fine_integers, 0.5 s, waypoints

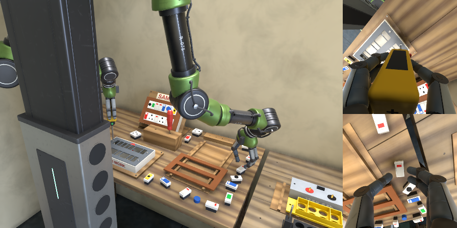R 400 -422 62, 0 0 -100, -34 -94 0, 31, tips 0 -24 145, 12 23 146, -12 23 146. L 257 171 190, -2 -4 -100, 71 70 -4, 35, tips 0 24 143, 12 -28 146, -12 -27 146. Base. Camera -527 -574 676, 80 44 -41, 49 -87 3
39988,-42245,6209,-30925,5469,40,3053,0,-2443,14549,1151,2299,14626,-1151,2341,14644,25693,17148,18974,-12051,-28983,705,3491,0,2414,14293,1151,-2828,14618,-1152,-2747,14643,0,0,0

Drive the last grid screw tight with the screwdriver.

40035,-42215,6212,-30928,5469,58,3098,0,-2481,14542,1151,2331,14614,-1152,2350,14639,25632,17175,18609,-11761,-29003,794,2003,0,-953,12616,1152,354,13417,-1152,363,13476,19,-2,-2
